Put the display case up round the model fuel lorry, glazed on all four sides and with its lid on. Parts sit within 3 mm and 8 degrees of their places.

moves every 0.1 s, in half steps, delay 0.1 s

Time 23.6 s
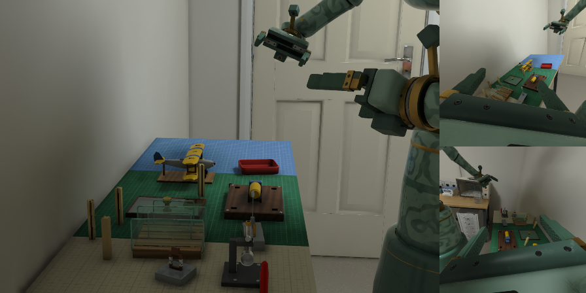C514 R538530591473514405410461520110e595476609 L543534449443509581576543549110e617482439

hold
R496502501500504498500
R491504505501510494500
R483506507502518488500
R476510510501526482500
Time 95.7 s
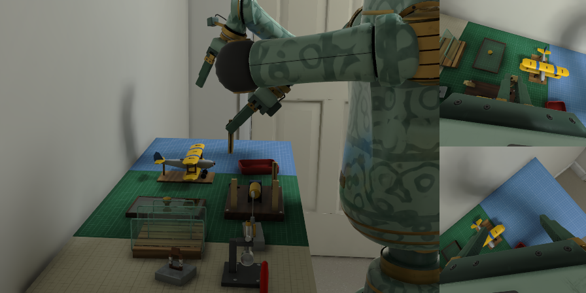C514 R494554623461589523551500586110e570542640 L508573552433574505508500600011e511531486

L508560506502502500500
L502558500
L502550498
L502538498
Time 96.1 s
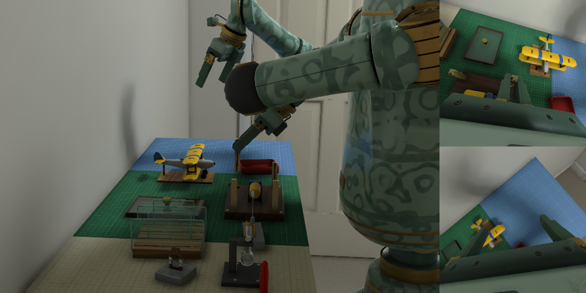C514 R494554623461589523550500586110e570542640 L510585553433574506508499600011e514540486

L502520500
hold
hold
L500498498
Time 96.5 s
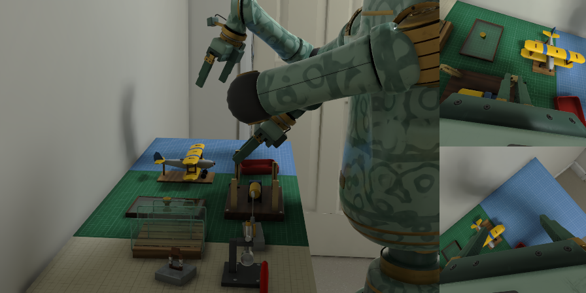C514 R494554623461589523550500586110e570542640 L510589553433574507509499600011e514541486

hold
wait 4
L502500500
L502506502
L502510502
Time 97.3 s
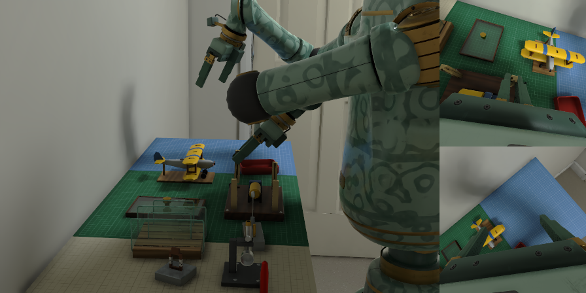C514 R494554623461589523550500586110e570542640 L510589553433574507509499600011e514541485

L500510500500502500500
L500508500
L500510500
L500510500
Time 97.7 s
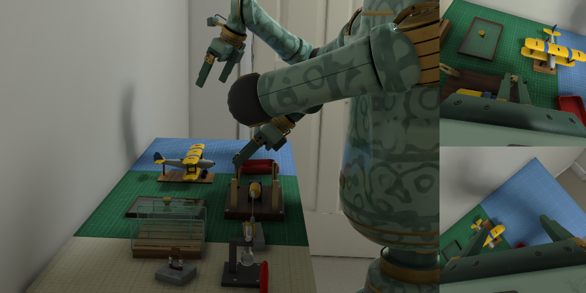C514 R494554623461589523550500586110e570542640 L510591554433574507509499600011e515543485

L502510500
L502512500
L500512500
L500510500
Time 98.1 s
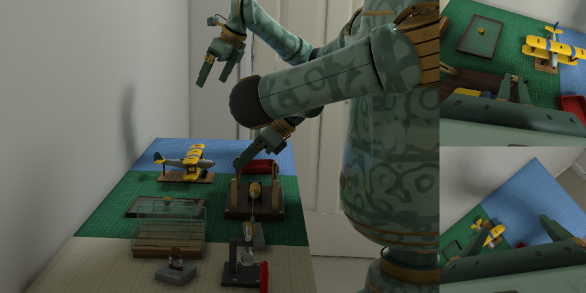C514 R494554622461589523550500586110e570542640 L510594554433574507509499600011e515544485

L500510500
L500508500
L500504500
hold
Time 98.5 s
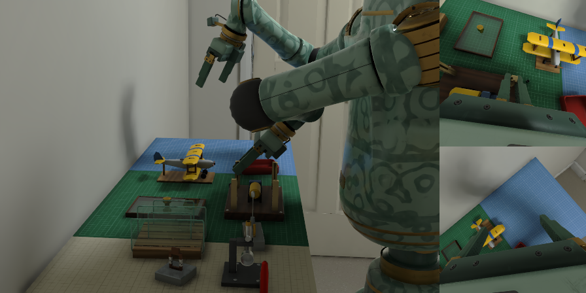C514 R494554622461589523550500586110e570542640 L510595554433574507509499600011e516544485

hold
L500500500
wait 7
L500500500500500500517
hold
hold
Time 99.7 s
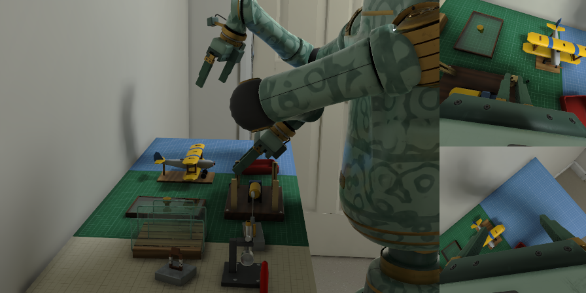C514 R494554623461589523550500586110e570542640 L510596554433574507509499600025e516544485

hold
hold
hold
L502496500
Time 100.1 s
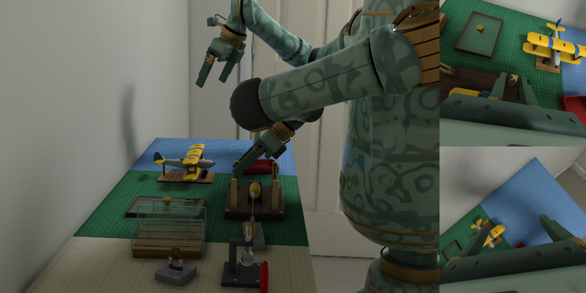C514 R494554623461589523550500586110e570542640 L510596554433574507509499600028e516544485

L502480500
L500458498
L490438488500500498500
L481430473500498496492
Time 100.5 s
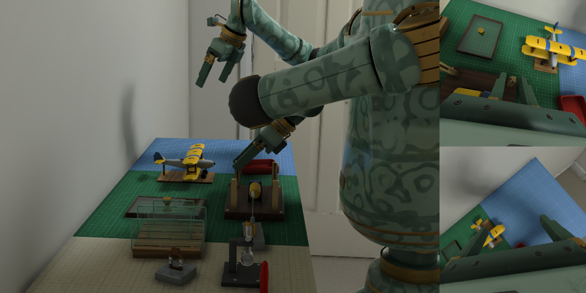C514 R494554623461589523550500586110e570542640 L510590553433574507509499600028e513540485

L466446447500498494500
L450470426498498492500
L441488414498498490500
L441498412498498490500e473508399
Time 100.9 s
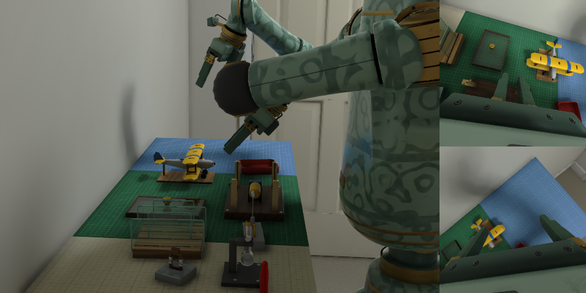C514 R494554623461589523550500586110e570542640 L503580544436577507509499600020e507536475

L445502412498498490500e483512397
L449502410498498490500e489508398
L451500408498496490500e495504400
L455502407496496490500e503504400
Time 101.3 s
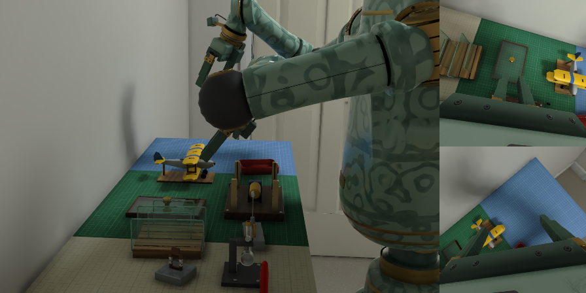C514 R494554623461589523550500586110e570542640 L491580525442581506508499600020e503537452

L459502403496498490500
L465500401498498490500
L469500401498498490500
L469500399498498490500
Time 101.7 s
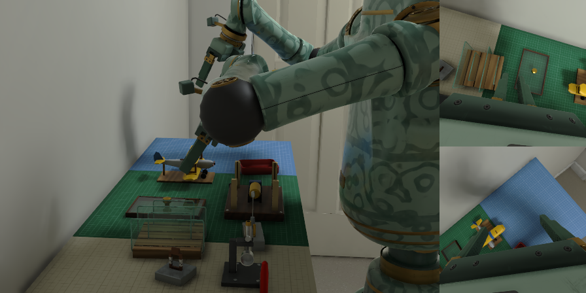C514 R494554622461589523550500586110e570542640 L481580502449586503506499600020e506537425

L473500401498498490500
L475502401498498490500
L477510409498498490500
L478520423498498492500
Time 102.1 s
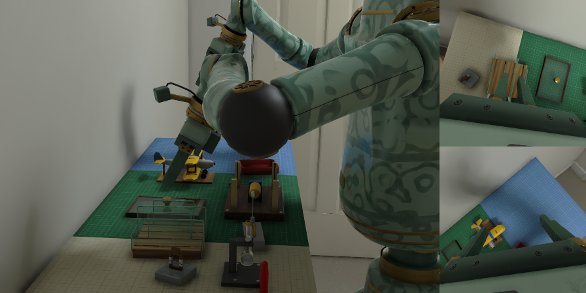C514 R494554622461589523550500586110e570542640 L476581484454589502505500600020e512536411

L487532456
L497536482
L502524498
hold
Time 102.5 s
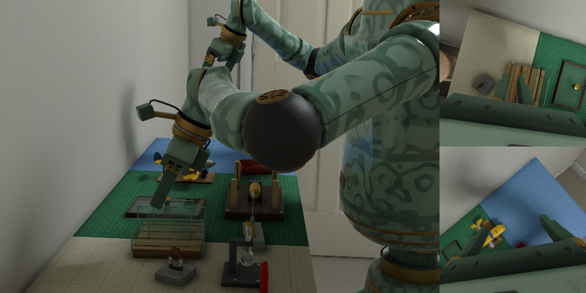C514 R494554622461589523550500586110e570542640 L473587473458591502504500600020e518538403

hold
L500500500
hold
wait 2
L500514498
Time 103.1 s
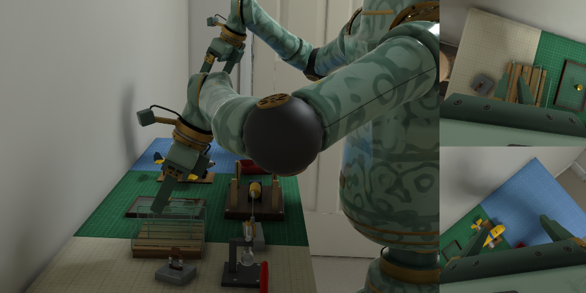C514 R494554623461589523550500586110e570542640 L473588473458591501504501600020e518539403

L500530496
L502538498
L502534498
L502532500
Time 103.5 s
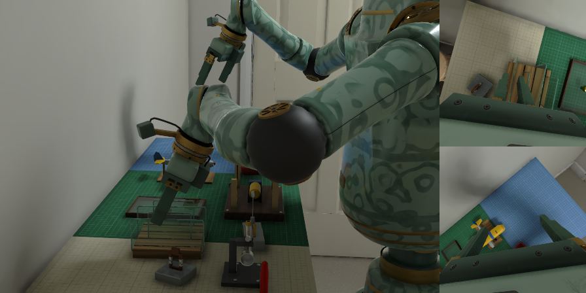C514 R494554622461589523550500586110e570542640 L473595473458591501504500600020e519542403

L500526500
L500516500
hold
hold
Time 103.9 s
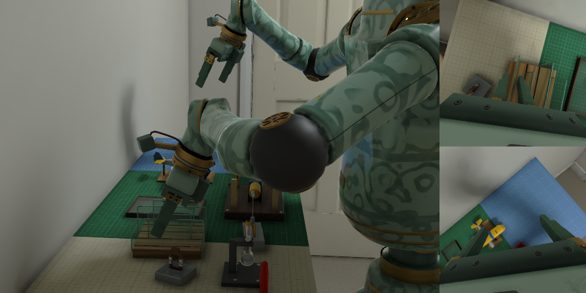C514 R494554622461589523550500586110e570542640 L473599473458591501504501600020e520544404

L502498500500498500480
hold
hold
hold
hold
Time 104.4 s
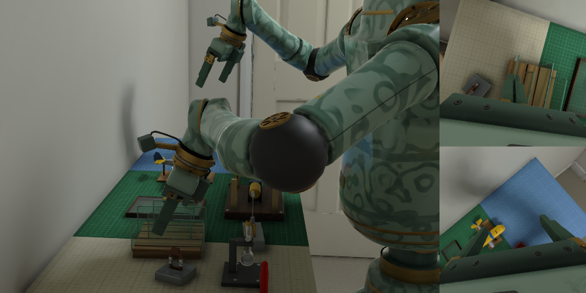C514 R494554622461589523550500586110e570542640 L473599473458591501503501600002e520544404

hold
L500478500
L500452500
L500426500
L502410502500502498500
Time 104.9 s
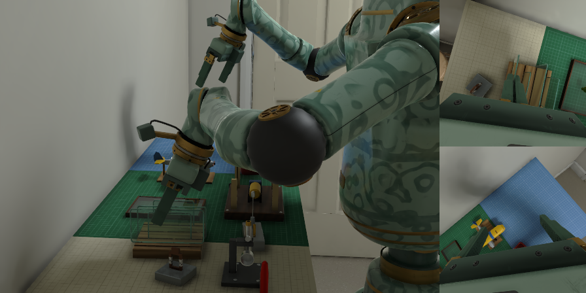C514 R494554622461589523550500586110e570542640 L473590473457590501503500600002e518540403

L508408516500512498500
L515418532500522500500
L523446547500530500500
L526470553500534500500e485500520
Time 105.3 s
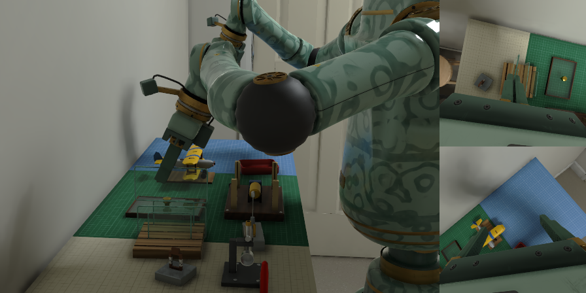C514 R494554623461589523550500586110e570542640 L476573479458591507518500598002e514531404

L528488555502536500500
L530496555502538500500
L530498557500538500500
L530500557500538500500
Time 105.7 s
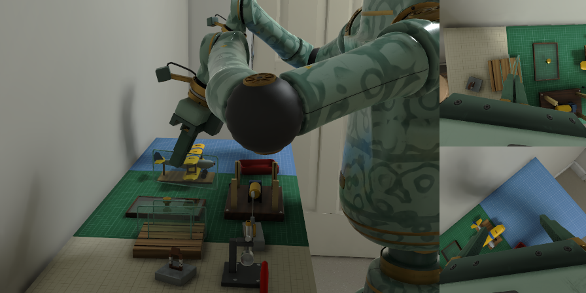C514 R494554622461589523550500586110e570542640 L482572491462590518544500590002e512534410

L530500555502536498500
L530500555502536498500
L530500557500538500500
L530498555500538500500
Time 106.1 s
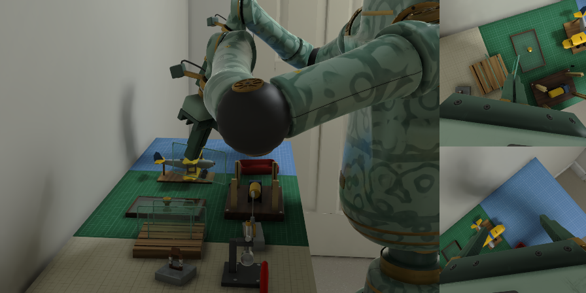C514 R494554622461589523550500586110e570542640 L488572502469591528567500575002e509536416

L530498555502538500500
L530498555502536500500
L532498555500536500500
L532500555500538500500
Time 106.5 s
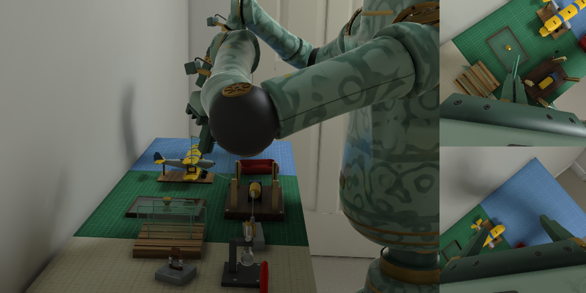C514 R494554622461589523550500586110e570542640 L494572513476590535582500557002e507538422

L532500553502538500500
L532498553502536500500e495518544
L532498553500536500500
L530498553500536500500
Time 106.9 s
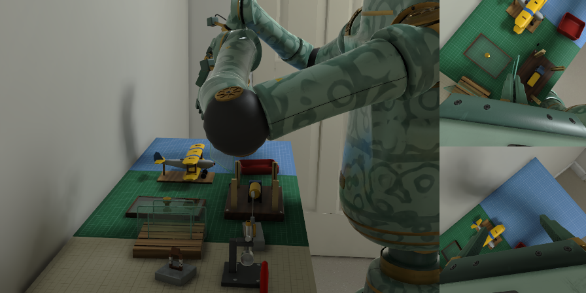C514 R494554622461589523550500586110e570542640 L501572526488590541596500529002e505541433

L532498553500538500500
L532500551502538500500
L533500549502536500500
L531504547500532500500
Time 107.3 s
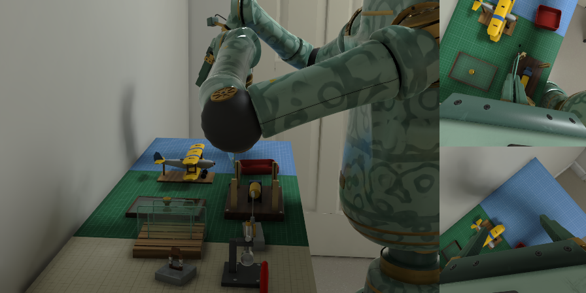C514 R494554623461589523550500586110e570542640 L507572535498590543600500505002e504542441

L519518531500522500500
L510530514500510500500
L504524502
hold
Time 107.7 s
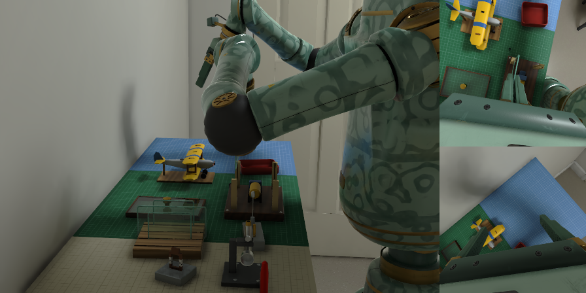C514 R494554622461589523550500586110e570542640 L511576541504590543600500491002e506546448

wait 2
L500498500
hold
L500498500500502500500
hold
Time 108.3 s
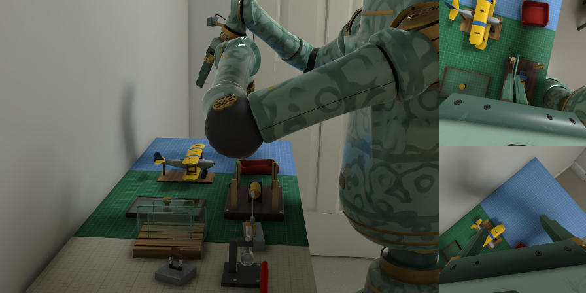C514 R494554623461589523550500586110e570542640 L511577541504590543600500491002e506546448

hold
hold
L502502500
L500506500
L498508498
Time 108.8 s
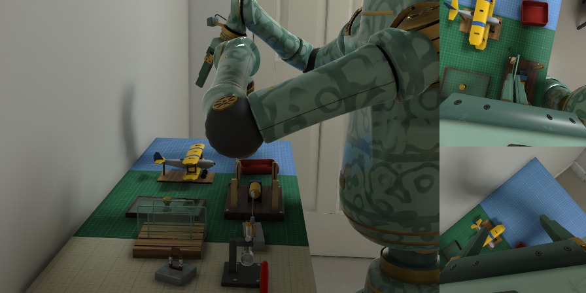C514 R494554623461589523550500586110e570542640 L511577541504590543600500490002e506546448

L498510498
L500510498
L502510500
L502510500
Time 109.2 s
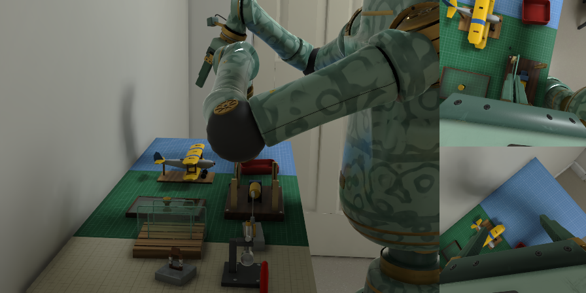C514 R494554623461589523550500586110e570542640 L510579541504590543600500491002e506548447

L500510500
L500510498
L500510498
L502510500
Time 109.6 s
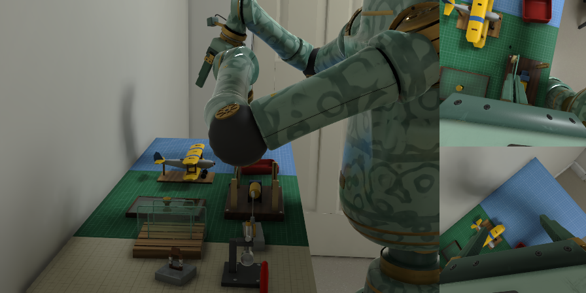C514 R494554623461589523550500586110e570542640 L510582541504590543600500490002e507549447

L502512500
L502510500
L500510500e508516498
L500510500
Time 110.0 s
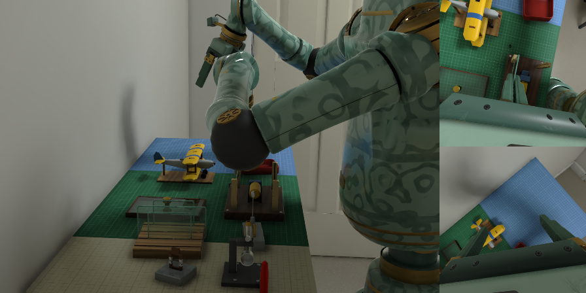C514 R494554623461589523550500586110e570542640 L510584541504590543600500491002e508551447

L500510500
L500510500
L502510498
L502510498
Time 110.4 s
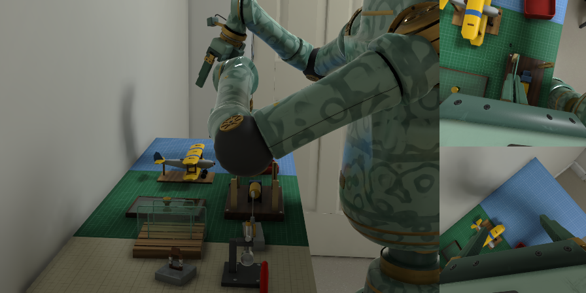C514 R494554623461589523550500586110e570542640 L510587541504590543600500491002e509554447

L502510500
L500510500
L500510500
L500510498
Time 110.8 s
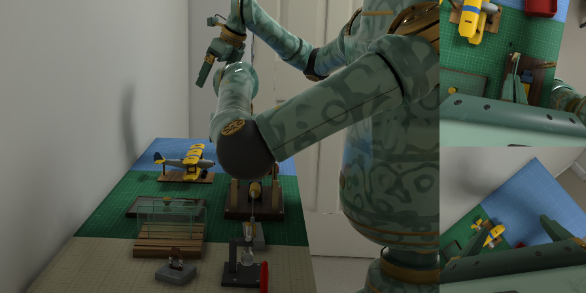C514 R494554623461589523550500586110e570542640 L510589541504590543600500491002e510555447

L500510498
L500510500
L502510500
L502510500
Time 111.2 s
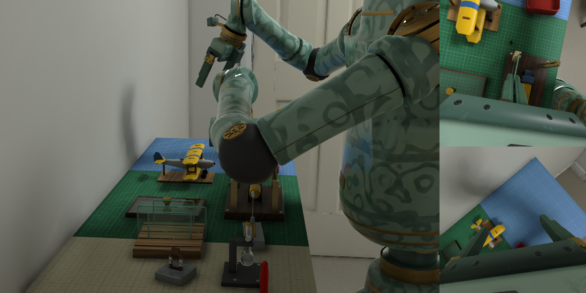C514 R494554623461589523550500586110e570542640 L510591541504590543600500491002e511556447

L502510500
L500510500
L500510500
L500510498
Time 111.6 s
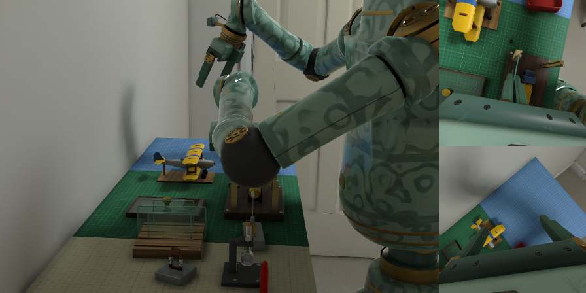C514 R494554623461589523550500586110e570542640 L510594541504590543600500491002e512558447

L502508498
L502506500
L502504500
hold
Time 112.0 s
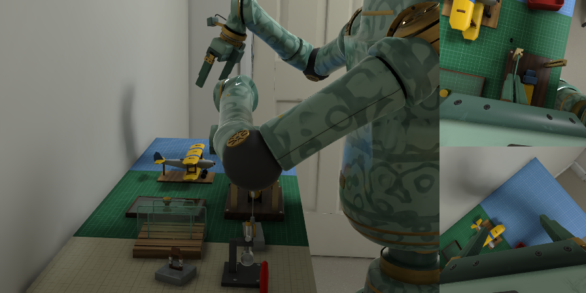C514 R494554622461589523550500586110e570542640 L510595541504590543600500491002e512558446

hold
L500500500500500500500
hold
hold
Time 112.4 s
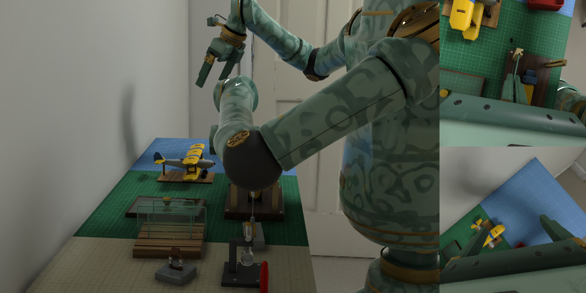C514 R494554623461589523550500586110e570542640 L510595541504590543600500491002e512559446

hold
hold
L502500500500500500516
hold
hold
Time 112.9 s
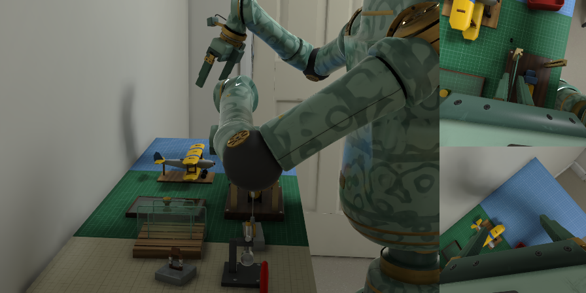C514 R494554623461589523550500586110e570542640 L510595541504590543600500491018e512559446

L500498500
hold
hold
hold
L502482498
